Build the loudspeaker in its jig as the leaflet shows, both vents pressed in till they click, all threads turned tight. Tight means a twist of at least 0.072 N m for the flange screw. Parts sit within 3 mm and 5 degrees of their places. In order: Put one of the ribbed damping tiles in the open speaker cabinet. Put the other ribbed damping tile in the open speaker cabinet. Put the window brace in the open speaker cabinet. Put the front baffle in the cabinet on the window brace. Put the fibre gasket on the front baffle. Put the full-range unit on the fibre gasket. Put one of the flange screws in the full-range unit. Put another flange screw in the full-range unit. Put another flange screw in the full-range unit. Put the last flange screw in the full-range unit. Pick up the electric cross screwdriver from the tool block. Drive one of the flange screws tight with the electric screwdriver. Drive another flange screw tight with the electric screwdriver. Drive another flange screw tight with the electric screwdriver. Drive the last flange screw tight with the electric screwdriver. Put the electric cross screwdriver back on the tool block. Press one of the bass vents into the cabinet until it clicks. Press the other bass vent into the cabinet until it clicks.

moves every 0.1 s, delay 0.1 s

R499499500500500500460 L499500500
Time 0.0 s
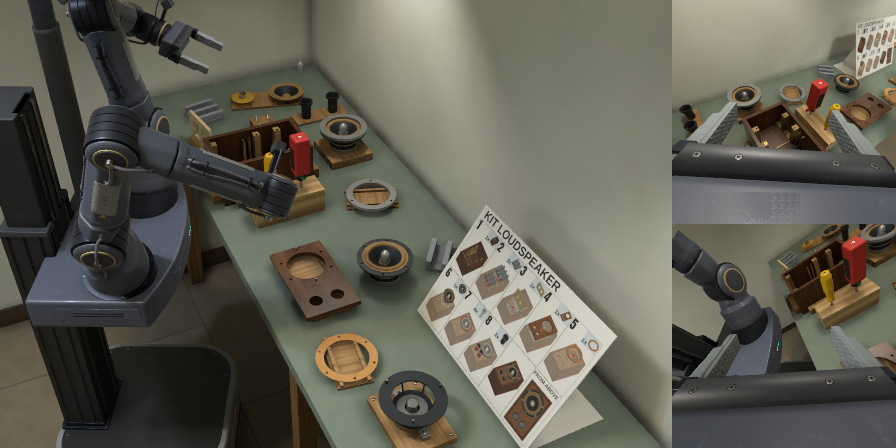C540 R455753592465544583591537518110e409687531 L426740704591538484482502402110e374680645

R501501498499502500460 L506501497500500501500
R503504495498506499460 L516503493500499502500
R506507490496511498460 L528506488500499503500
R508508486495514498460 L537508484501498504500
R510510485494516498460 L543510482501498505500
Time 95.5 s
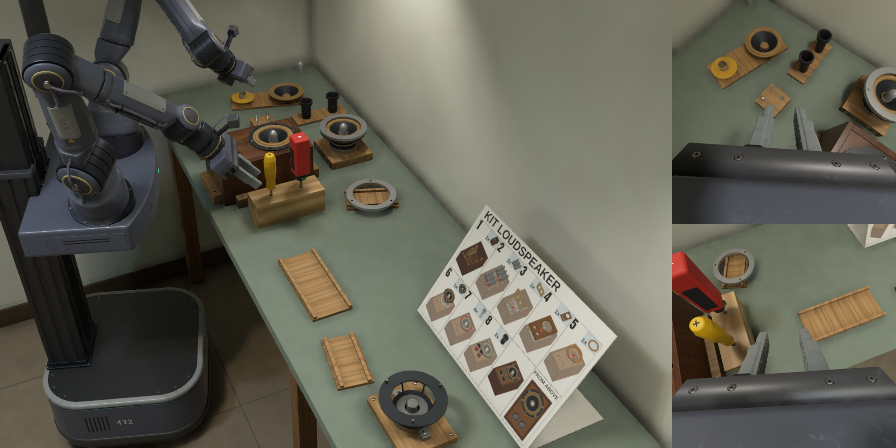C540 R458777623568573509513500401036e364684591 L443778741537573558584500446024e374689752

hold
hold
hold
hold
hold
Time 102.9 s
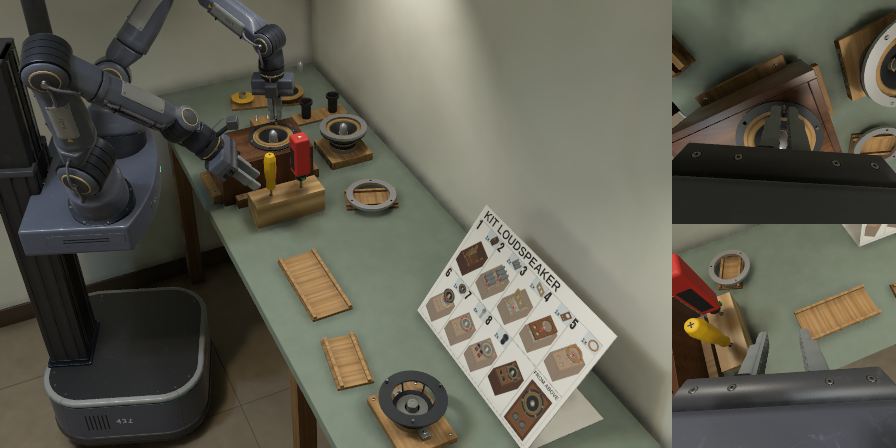C540 R457777622568573508512500401036e363684591 L462793717503600501600497492008e399702754

L499508500
hold
L499501500
hold
hold
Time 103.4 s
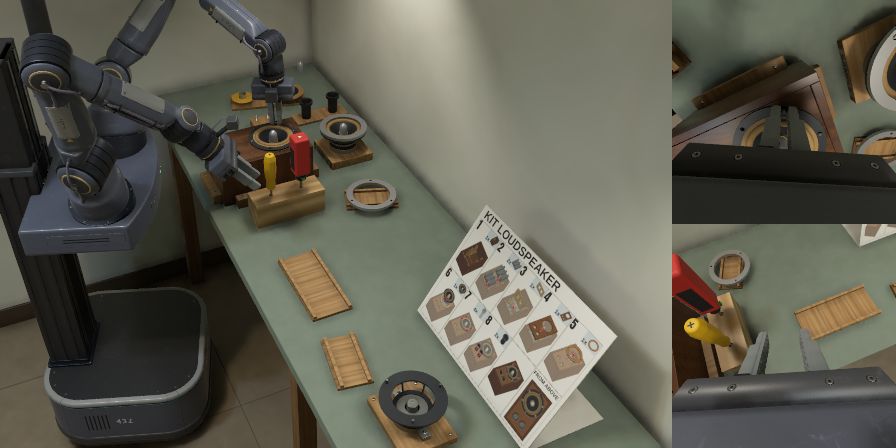C540 R457777622568573508512500401036e363684591 L462796717503600501600497492008e400703754

L499499500499500499512
hold
L499499500500500500500
hold
hold
hold
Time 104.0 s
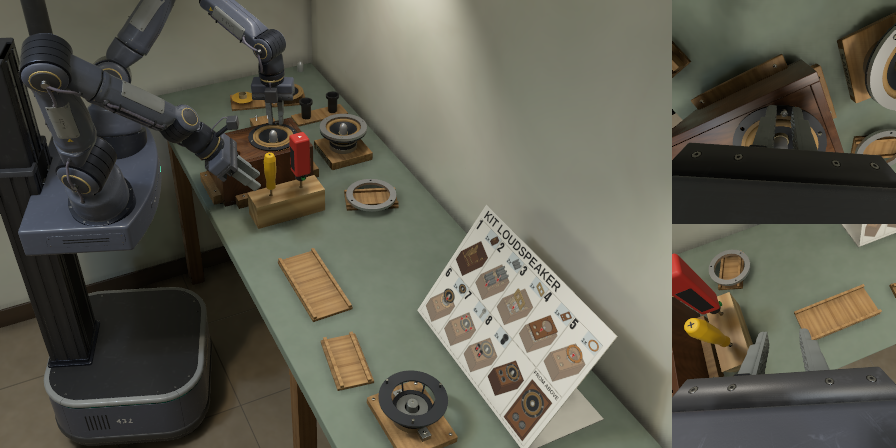C540 R457777622568573508512500401036e363684591 L462796717503600500600497492020e400703754

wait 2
L498488504
L495478510500499500503
L488482527500497500500
L482495543500496501500
L479503552500495501500
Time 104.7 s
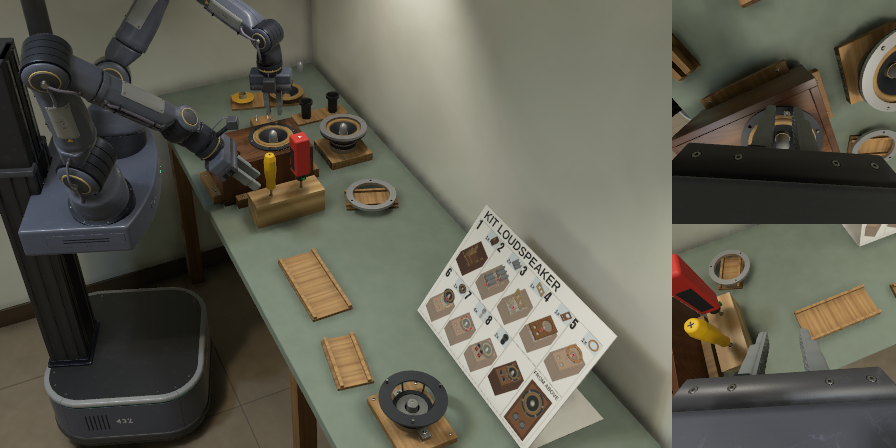C540 R457777622568573508512500401036e363684591 L460790722503600500600497494020e394700756

L478506553500495501500
L478509553500495501500
L479511551500495501500
L479513551500495501500
L480517548500495501500
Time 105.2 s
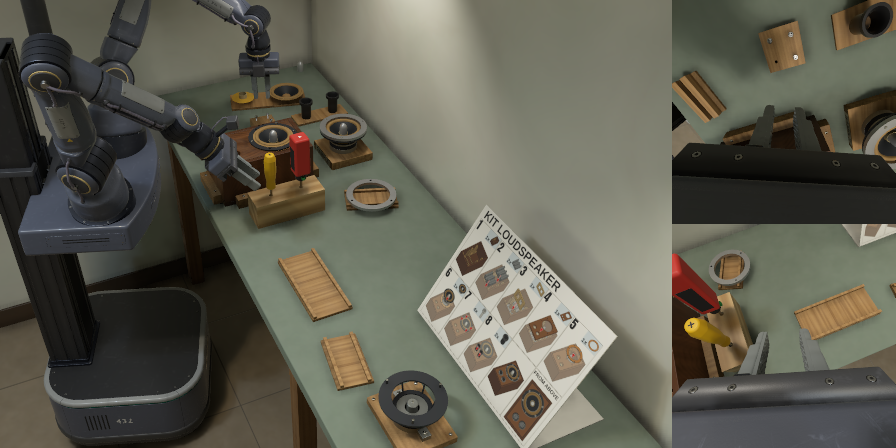C540 R457777622568573508512500401036e363684591 L448794753501600500600499504023e379697765

L485529536500496501500
L491540522e510516516
L496539509500499500500e514517514
L498528502e512513508
L499514499
